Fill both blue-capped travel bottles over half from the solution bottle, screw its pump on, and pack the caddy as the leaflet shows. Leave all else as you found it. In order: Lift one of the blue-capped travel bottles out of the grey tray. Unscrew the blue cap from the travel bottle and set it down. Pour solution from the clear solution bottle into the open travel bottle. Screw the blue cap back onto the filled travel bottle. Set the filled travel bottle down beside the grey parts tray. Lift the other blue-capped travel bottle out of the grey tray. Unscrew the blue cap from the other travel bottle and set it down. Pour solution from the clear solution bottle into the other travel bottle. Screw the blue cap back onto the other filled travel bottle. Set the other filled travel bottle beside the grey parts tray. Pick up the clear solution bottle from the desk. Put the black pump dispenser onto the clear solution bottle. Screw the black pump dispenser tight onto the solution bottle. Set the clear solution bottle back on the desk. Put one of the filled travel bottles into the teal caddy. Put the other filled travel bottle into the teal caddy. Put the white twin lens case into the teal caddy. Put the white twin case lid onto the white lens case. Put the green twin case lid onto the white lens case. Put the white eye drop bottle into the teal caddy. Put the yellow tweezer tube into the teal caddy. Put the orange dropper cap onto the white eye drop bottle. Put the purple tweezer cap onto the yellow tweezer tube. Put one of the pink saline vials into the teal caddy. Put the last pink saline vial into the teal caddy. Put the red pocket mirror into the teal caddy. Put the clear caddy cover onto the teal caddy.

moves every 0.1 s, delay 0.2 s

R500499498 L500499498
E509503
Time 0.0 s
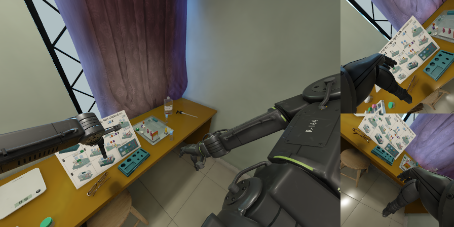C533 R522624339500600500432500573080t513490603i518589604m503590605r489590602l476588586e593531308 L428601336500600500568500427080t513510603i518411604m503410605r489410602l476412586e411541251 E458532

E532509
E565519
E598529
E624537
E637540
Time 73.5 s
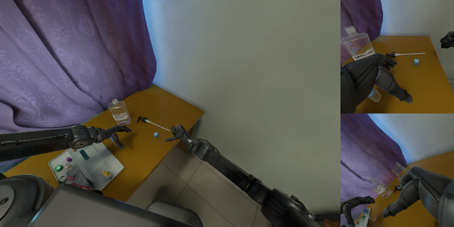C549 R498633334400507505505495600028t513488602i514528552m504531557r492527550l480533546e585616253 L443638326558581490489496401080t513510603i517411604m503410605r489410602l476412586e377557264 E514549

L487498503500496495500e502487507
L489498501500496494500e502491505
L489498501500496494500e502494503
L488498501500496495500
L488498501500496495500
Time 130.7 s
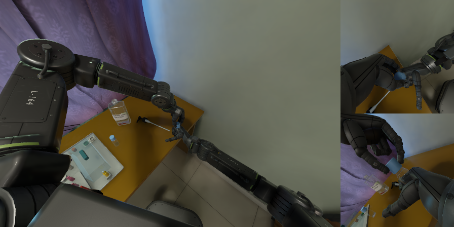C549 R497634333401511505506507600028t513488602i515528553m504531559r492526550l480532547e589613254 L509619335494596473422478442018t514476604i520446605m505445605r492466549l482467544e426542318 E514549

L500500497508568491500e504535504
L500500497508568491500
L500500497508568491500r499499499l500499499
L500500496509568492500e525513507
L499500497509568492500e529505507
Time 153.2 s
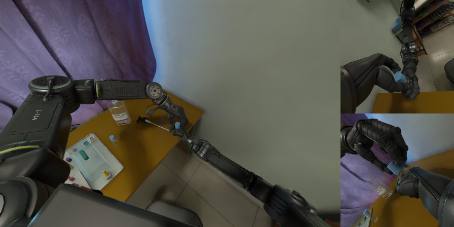C549 R497633334400504505505496600000t519557587i518538562m505531556r492530555l479536549e587614255 L509620334510599493404512524028t513481605i520440605m506440605r492466555l482467550e419559315 E514549

L500500499503500502500t501489496i500502498m499502498r500500498l500500498
L500499499503500501500t502483494i499505498m499505497r500500497l501500498
L501499499503500501500t501490497i500503499m500503499l501500498
L501499498503500502500t501490498i499504499m500505499r500500498l501500498
L501499498503500502500t500490498r500500498l500500498
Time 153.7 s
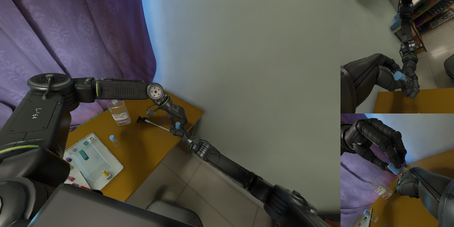C549 R497633334400504505505496600000t519557587i518538562m505531556r492530555l479536549e587614255 L509620334507600497403508524017t513475604i520446604m505445604r492466553l482467549e419558316 E514549

Lt501488497i499505499r500500498l500500498
Lt501489497i500504499r500500498l500500498
Lr500500498
Lr499500498l500499498
hold
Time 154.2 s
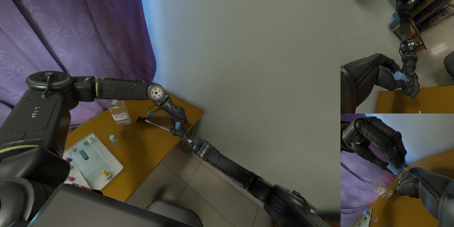C549 R497633334400504505505496600000t519557587i518538562m505531556r492530555l479536549e587614255 L509620334506600500403505525017t513476604i520446605m505446605r492466550l482467546e419556316 E514549

Rt499498505i500498506m500497507r500499505l502497503
Rt495478515i500499507m500501512r500503513l500501509 Lt500489497r500499499l500499499
Rt495463516i500507512m500504515r499504514l500502510
Rt496459511i500508512m500506515r498506514l499504510 Lr500499499
Rt498456504i499510511m499508514r499509513l499506510 Lr500499499
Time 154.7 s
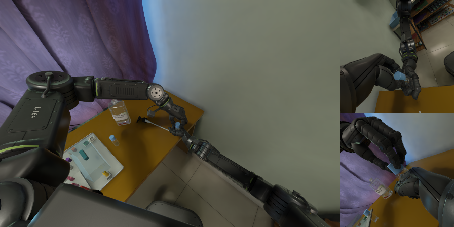C549 R497633334400504505505496600000t517550594i518537566m505529562r492530561l480534552e587614255 L510620334506600500403505525017t512476604i520446604m505446605r491466548l482466544e419556316 E514549

Rt499468500i499512510m499511514r500511513l500507509
Rt500479498i499507508m500513513r500513512l499509509 Lt501490497r500499499
Rt500490498i500502506m500515512r500515510l497508508
Ri500498505m500517510r499516509l500506506
Ri500499505m500518508r500516507l501503505
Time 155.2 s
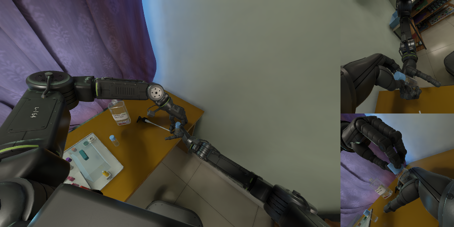C549 R497633334400504505505496600041t513494605i517552584m504544586r491544583l478544569e587614255 L510620334506600500403505525017t512475604i520446605m505445605r492465547l482465543e419556316 E514549

Ri500500505m499520506r500513506l502502505
Ri500502505m499517505r500510505l501502504
Ri500503505m500513504r500507504l501503504
Ri500504505m500509503r500507503l500504504
R502499499t500509501i500514509m500504504r499511505l500509508
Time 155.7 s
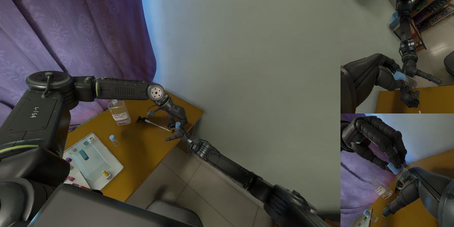C549 R497633334400504505505496600059t513490603i517552592m503572600r490567596l479551578e587614255 L510620334506600500403505525017t512475604i520446605m505445605r492464547l482465543e419556316 E514549

R513499498t500503501i500531509m500507503r499512504l499525509
R525498497t500498499i500531505m500509502r499515502l498532502
R538498497
R545497496r500506500e527484491
R550498493
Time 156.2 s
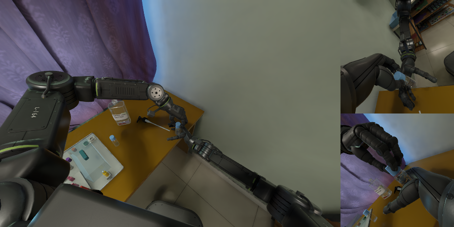C549 R501633334400504505505496600079t513493604i517583605m503586605r489584602l478578590e590613254 L510620334506600500403505525017t512475604i520446605m505445605r492464547l482465543e420556316 E514549

R550499491t500499500
R544499490
R534499491
R520499494
R509499497
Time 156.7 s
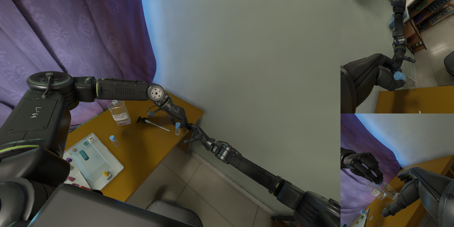C549 R522633331400504506505496600080t513489603i517589604m503589605r489590602l477588586e602606249 L510620334506600500403505525017t512475604i520446605m505445605r492464547l482465543e419557316 E514549

hold
hold
hold
L489502490500503500500
L477504480500506500500
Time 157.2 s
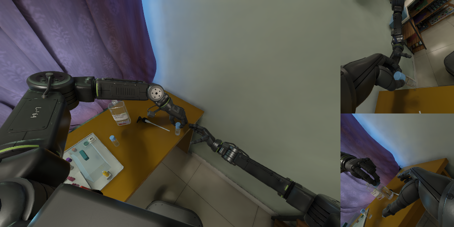C549 R527633330400504505505496600080t513489603i517589604m503589605r489590602l477588586e605604247 L510620334506600500403505525017t512475604i520446605m505445605r492464547l482465543e419557316 E514549

L463507468500509500500
L454509461500511500500t502489497i498505499m500506497
L448511456500513500500t502487497m500507497e458505471
L446512454499514500500t502486495i499507498e457502467
L445512452499514501500t501485495m500507497
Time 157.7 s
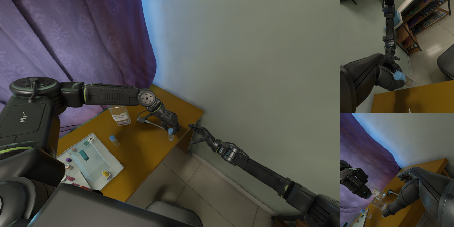C549 R527633330400504505505496600080t513489603i517589604m503589605r489590602l477588586e605604247 L497623324506600500407505535017t513475604i519446605m505446604r492464547l482465543e405559308 E514549

L445512452499514501500
L445512452499514501500
L444512452499514501500
L444513451499515501500
L446513453499514500500
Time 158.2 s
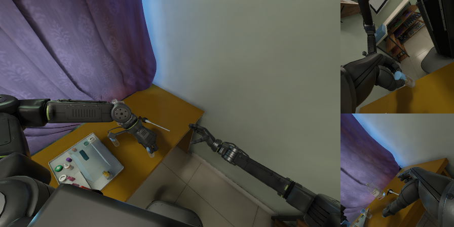C549 R527633330400504505505496600080t513489603i517589604m503589605r489590602l477588586e605604247 L475628305506600500415505552016t514475604i520446605m505446604r492464547l482465543e390559293 E514549

L453517458499513500500
L462522465499510501500
L476527478499507501500
L488527489t499486495
L496518496t499488496i499506498m500506497
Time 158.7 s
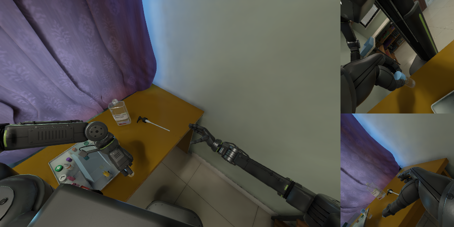C549 R527633330400504505505496600080t513489603i517589604m503589605r489590602l477588586e605604248 L453635287506600498426506567016t514475604i520446605m505446604r492464547l482465543e379559273 E514549

L499508498t499491498i499504499m500505498
hold
Lm500505498
hold
hold
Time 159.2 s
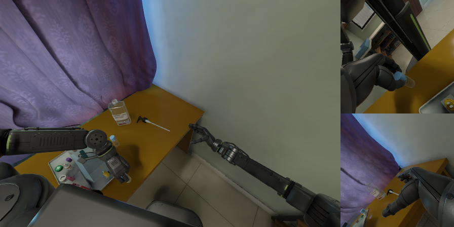C549 R527633330400504505505496600080t513489603i517589604m503589605r489590602l477588586e605604247 L450643284505600497428506570017t512476604i519446605m505446604r492464547l482465543e379560273 E514549

L500501499
L500503499
L501505499
L501506499
L501506499500500501500
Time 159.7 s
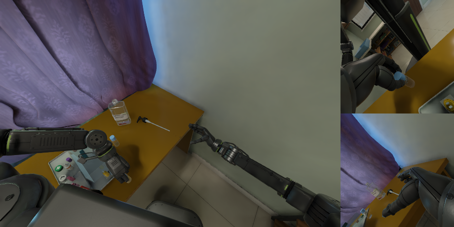C549 R527633330400504505505496600080t513489603i517589604m503589605r489590602l477588586e605604247 L450643284505600497428506570017t512476604i519446605m505446604r492464547l482465543e379560273 E514549

L500499499500500500500t501488497i499505499
Lt501487496
hold
Lm500506498
Li499506498
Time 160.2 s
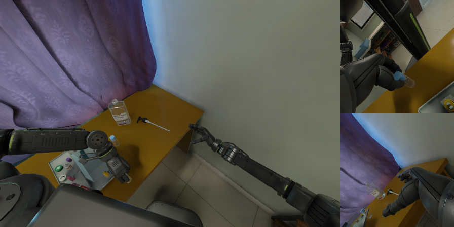C549 R527633330400504505505496600080t513489603i517589604m503589605r489590602l477588586e605604248 L450644284505600497428506570017t512475604i519446605m505445604r492464547l482465543e380560274 E514549

hold
Lt501489497m500506498
Lt501495499i500502499m500503499
Lt500501500i500499500m500499500
Li500499500
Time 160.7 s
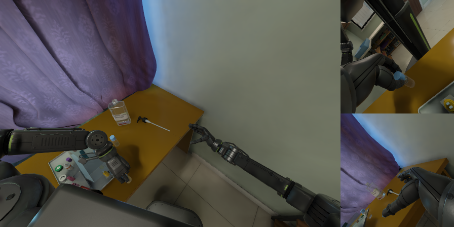C549 R527633330400504505505496600080t513489603i517589604m503589605r489590602l477588586e605604247 L450644284505600497428506570017t512475604i519446605m506445604r492464547l482465543e380560274 E514549

Lt500501500i500498500m500498500
Lt500502500i500498500m500498500
Lt500504500i500496500m500496500
Lt500509500i500492500m500491500r500500503l500500502
Lt500508500i500492500m500493500r500501503l500501503
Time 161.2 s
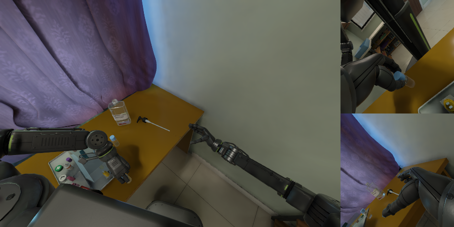C549 R527633330400504505505496600080t513489603i517589604m503589605r489590602l477588586e605604247 L450644284505600497428506570021t512477604i519443605m506443604r492464547l482465543e380560274 E514549

Lm500496501r500502506l500502505
Lr500500504l500501503
Lr500500502l500500502
Lr500500502l501500501
Ll501500501
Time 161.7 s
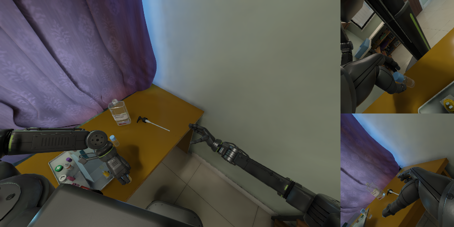C549 R527633330400504505505496600080t513489603i517589604m503589605r489590602l477588586e605604247 L450644284505600497428506570039t512486604i519434605m506435605r492466552l482467547e380560274 E514549

Lr500500502l500500501
Ll500500501
Lt501501500r500500501l500500501
L500490500
L500476501501499501500
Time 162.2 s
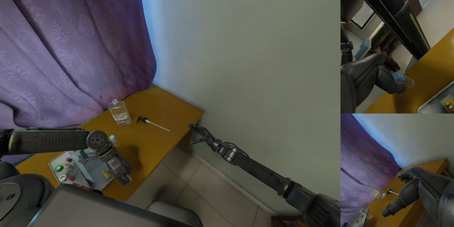C549 R527633330400504505505496600080t513489603i517589604m503589605r489590602l477588586e605604247 L450644284505600497428506570039t512486604i519434605m506435605r492466555l482467549e380560274 E514549

L494469512501489501500
L485473526501476501500
L477482539500465501500
L473490546500459501500
L472495549500457502500
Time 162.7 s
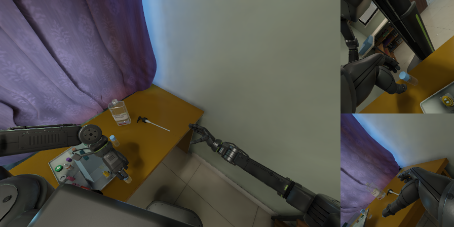C549 R527633330400504505505496600080t513489603i517589604m503589605r489590602l477588586e605604247 L448635288504600499421504561040t513487604i519434605m506435605r492466555l482467550e377557267 E514549

L472496549500456502500
L472496550501456502500
L472496549501456502500
L473496548501457502500e499500497
L474497546500459502500e500501501
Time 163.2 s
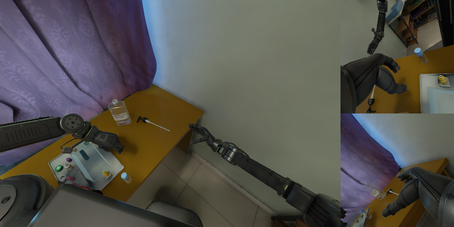C549 R527633330400504505505496600080t513489603i517589604m503589605r489590602l477588586e605604247 L436632309502600500400502501040t513487604i519434605m506435605r492466555l482467550e375555258 E514549

L479500539500466501500e502502504
L484505529501474501500
L491507517501484501500
hold
L499501501
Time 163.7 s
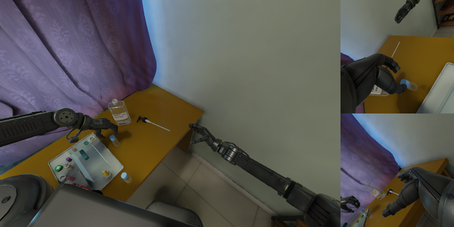C549 R527632330400504505505496600080t513489603i517589604m503589605r489590602l477588586e606604247 L425632328500600500415500447040t513487604i519434605m506435605r492466555l482467550e375554259 E514549

hold
hold
L500510500500499500500
L500521501
L500527501
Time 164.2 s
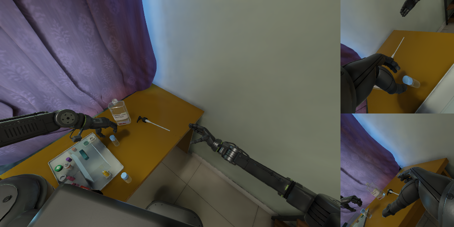C549 R527632330400504505505496600080t513489603i517589604m503589605r489590602l477588586e606604247 L424633330499600500419500442040t513487604i519434605m506435605r492466555l482467550e375554259 E514549

L500525500
L501516499
L501507499
L500501499500500500500
L500500499
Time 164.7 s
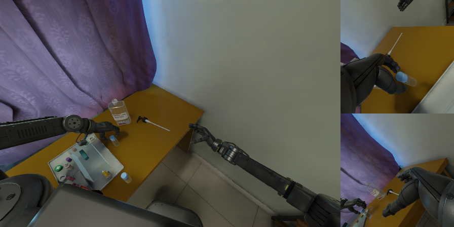C549 R527632330400504505505496600080t513489603i517589604m503589605r489590602l477588586e606604247 L424643331500600500419500441040t513487604i519434605m506435605r492466555l482467550e377556265 E514549

hold
hold
Lt500497500i501502500m500503500
Lt500491500i501508500m500509500
Lt500488500i500511500m500512500
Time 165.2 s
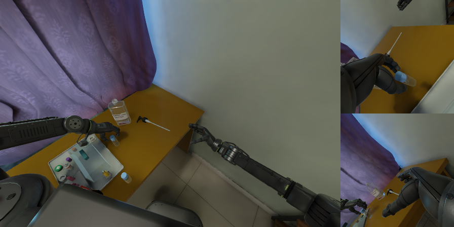C549 R527632330400504505505496600080t513489603i517589604m503589605r489590602l477588586e606604247 L424643331500600500419500441040t513487604i519434605m506435605r492466555l482467550e377556265 E514549

Lt500489500i500511500m500512500
Lt500491500m500506500
Lt500501500i500499500m500501500
Lt500494498i499502499m499503498
Lt501487495i499505498m499506496r500500497l500500498
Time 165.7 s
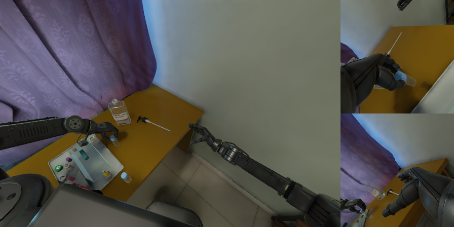C549 R527632330400504505505496600080t513489603i517589604m503589605r489590602l477588586e606604247 L424643331500600500419500441018t513477605i520445605m506447606r492466555l482467550e377556265 E514549

Lt502482494i499508498m499508496l501500498
Lt502484495
Lt501484495i498509497m500508497r500500498l501500498
Li498510497r500500498
Lr500500498l500500498
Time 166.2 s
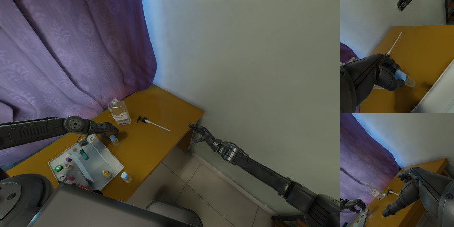C549 R527632330400504505505496600080t513489603i517589604m503589605r489590602l477588586e606604247 L424643331500600500419500441016t513475604i520445605m505448605r492466552l483467548e377556265 E514549

Lr500500498l500500498
R499499499 L501496499
R488499502497500500500 L504485499r500500498l500499498
R476499505494500500500 L511473499500500499500
R469499507492500500500 L531471500499501499500
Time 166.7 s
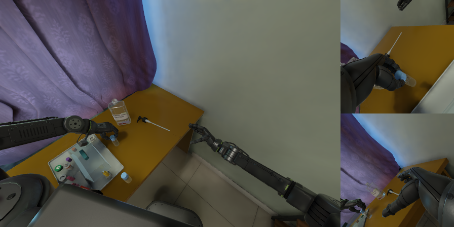C549 R527632330400504505505496600080t513489603i517589604m503589605r489590602l477588586e606604247 L424643331500600500419500441016t513475604i520445605m505448605r492466550l482467545e377556265 E514549

R471499506493501499500 L551476501499502498500r499499499l500499499
R480499504495501499500 L567481502498502497500
L574484502498502497500
R498499500499500500500 L576485502498502497500e518509546
L576485502498502497500m500507498r500499499e524506551
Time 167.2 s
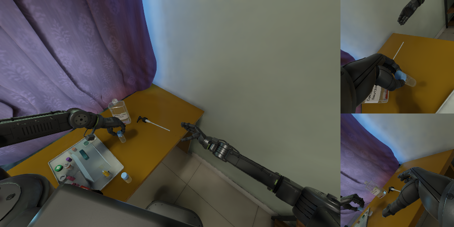C549 R516632333400505506506505600080t513489603i517589604m503589605r489590602l477588586e601606252 L439633332502600498418501442015t513475604i520445605m505448605r491465548l482465543e378556268 E514549

L576485502498502497500
L576485502498502497500
L576485501499503496500
L575485502499502496500
L572486501498502496500
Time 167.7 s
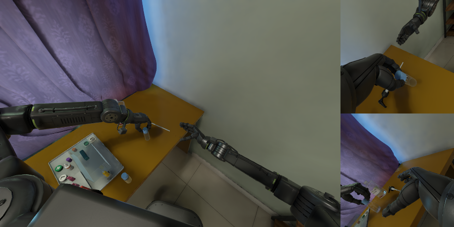C549 R515633333400505505506506600080t513489603i517589604m503589605r489590602l477588586e600606252 L472628333505600495416501445016t513475604i520445605m505448605r491464547l482465543e388560290 E514549

L568487501498502497500e548504541
L557489501499502497500
L544491501
L525495500
L511497499500500499500
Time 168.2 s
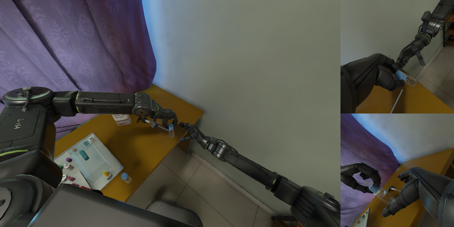C549 R515633333400505505506506600080t513489603i517589604m503589605r489590602l477588586e600606252 L503622334509599492415504448015t513475604i520445605m505448605r491464547l482465543e408563309 E514549

hold
hold
hold
hold
hold
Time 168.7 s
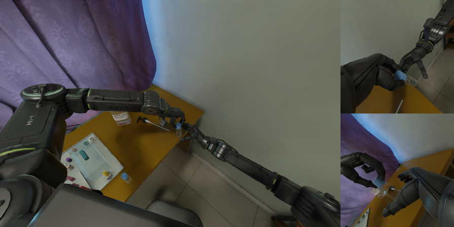C549 R515633333400505505506506600080t513489603i517589604m503589605r489590602l477588586e600606252 L510620334511599492414505449015t513475604i520445605m505448605r491464547l482465543e413564312 E514549

R490499498499500500500
R480499498498500501500
R474499498
R474500499
R476500500
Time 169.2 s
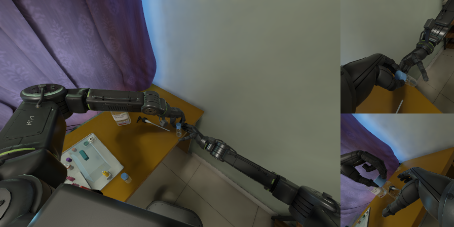C549 R512632333400505505506507600080t513489603i517589604m503589605r489590602l477588586e599607253 L510620334511599492414505449015t513475604i520445605m505448605r491464547l482465543e412564312 E514549

R478500501
R479500501
R481500500
R487500499
hold
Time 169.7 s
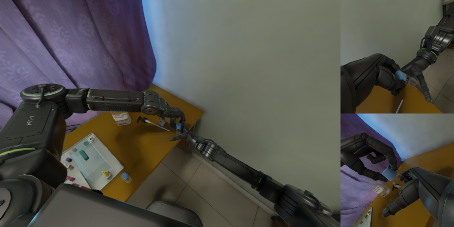C549 R501633333400504505506508600080t513489603i517589604m503589605r489590602l477588586e590612255 L510620334511599492414505449015t513475604i520445605m505448605r491464547l482465543e413564312 E514549

hold
hold
Rt500499500i500495501m500494500r500494500l500496502
Ri501493502m500481500r500486501l500487506
Ri501479504m500478501r500476502l497482507
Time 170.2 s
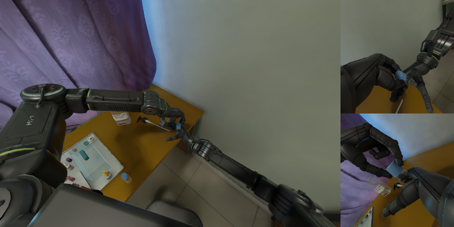C549 R498633333400505505506508600080t513489603i517589604m503589605r489590602l477588586e589612255 L510620334511599492414505449015t513475604i520445605m505448605r491464547l482465543e413564312 E514549

Ri501476502m499482501r498478501l497478505
Ri501475500m500478494r499477497l499478503
Ri500476496m501478492r501478494l504479500
Ri499477493m501479490r503479492l506481497
Ri498479492m501482488r503481489l507482494
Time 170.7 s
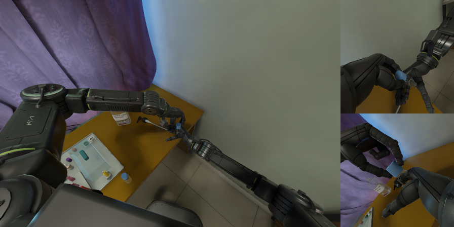C549 R498633333400505505506508600060t513488603i519561608m503561605r488561603l474561594e589612255 L510620334511599492414505449015t513475604i520445605m505448605r491464547l482465543e413564312 E514549

Ri498486492m500484486r502482487l507483492
Ri498491493m501486485r501484486l506485491
Ri499495494m500488484r502487484l504489491
Ri499496494m500492485r502490485l503494493
Ri500497494m500497488r501495487l503497494
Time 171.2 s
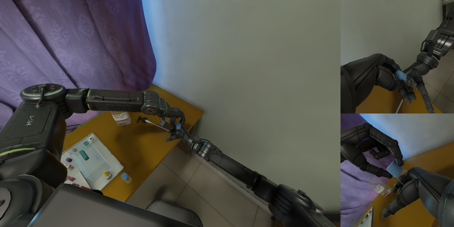C549 R498633333400505505506508600029t513488603i516531595m505528582r492527584l484530584e589612255 L510620334511599492414505449015t513475604i520445605m505448605r491464547l482465543e413564312 E514549

Ri500499495m500503495r500502495l500505500
Ri500498494m500502493r500500492l502499495
Ri500497493m500502493r500501492l503498493
Ri500497493m500502493r500500491l503496491
Ri500498493m500503494r500502493l502498493 Lt500485495m500507496
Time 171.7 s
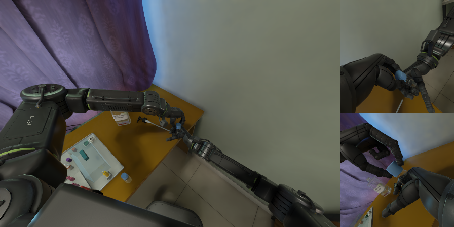C549 R498633333400505505506508600025t513488603i516527586m505526566r493522567l484526576e589612255 L510620334511599492414505449015t513475604i520445605m505448605r491464547l482465543e413564312 E514549

Ri500500494m500504495r499503494l502499493
Ri500500494m500504495r499504495l502500494
Ri500501494m500504495r499504495l501501494
Ri500501494m500504495r499504495l501501494
Ri500501494m500504494r499504495l501501494
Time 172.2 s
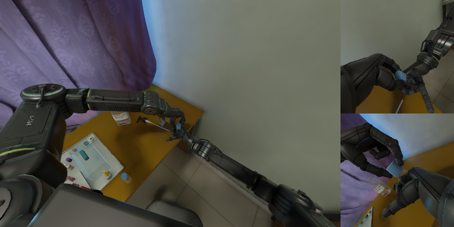C549 R498633333400505505506508600026t513488603i516525575m505529559r493526555l486523564e589612255 L510620334511599492414505449016t512475604i520445605m506448605r491464547l482465543e413564312 E514549

Ri500502494r499504495l501502494
Ri500502494m500504494r499504495l500502494
Ri500502494r499504494l500502495
hold
Lt501488497i499507498m499506498
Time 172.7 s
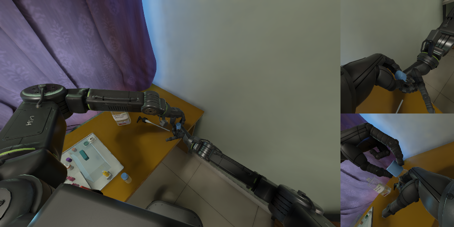C549 R498633333400505506506508599027t513488603i516527565m504529557r492528553l484525556e589613254 L510620334511599492414505448016t512475604i520445605m506448605r491464547l482465543e413564312 E514549

Lt500496499i500502499m500502499
Lt500501500i500499500m500499500
Lt500501500i500499500m501498500
Lt500502500i500499500m500498500
Lt500502500i500498500m500498500
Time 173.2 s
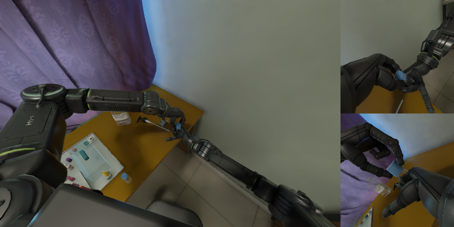C549 R498633333400505506506508599028t513488603i516528561m504529557r492528552l484526553e589613255 L510620334511599492414505449018t512476604i520444605m505447605r491464547l482465543e413564312 E514549

Lt500505500i500495500m500493500r500501501l500500501
Lt500505500i500495500m500492500r500502503
Li500497500m500495500r500501505l500502504
Ll500501503
Lr500500502l501501504
